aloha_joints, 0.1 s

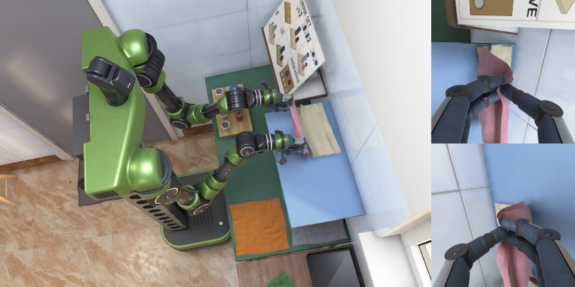R joints -23 3 132 -33 -56 -157, 591 -109 480, 71 -5 -70, -70 5 -71, 0, tips 0 -3 141, 12 6 144, -12 7 144. L joints -23 3 132 -27 -53 -162, 591 85 479, 71 -2 -70, 70 -3 71, 0, tips 0 4 141, 12 -6 144, -12 -7 145. Torso joints 758. Base. Camera 350 -612 1825, -6 40 -91, 98 -16 -13
[-0.406, 0.058, 2.307, -0.464, -0.932, -2.824, 0.00, 0.000, 0.004, 0.141, 0.012, -0.006, 0.144, -0.012, -0.007, 0.145, -0.398, 0.056, 2.312, -0.576, -0.969, -2.747, 0.00, 0.000, -0.003, 0.141, 0.012, 0.006, 0.144, -0.012, 0.007, 0.144, 0.758, 0.000, 0.000, 0.000]

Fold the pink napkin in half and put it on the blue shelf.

[-0.391, 0.089, 2.283, -0.444, -0.935, -2.838, 0.00, 0.000, -0.010, 0.133, 0.012, 0.007, 0.137, -0.012, 0.008, 0.137, -0.384, 0.086, 2.287, -0.560, -0.968, -2.759, 0.00, 0.000, 0.011, 0.133, 0.012, -0.008, 0.137, -0.012, -0.008, 0.137, 0.758, 0.000, 0.000, 0.000]
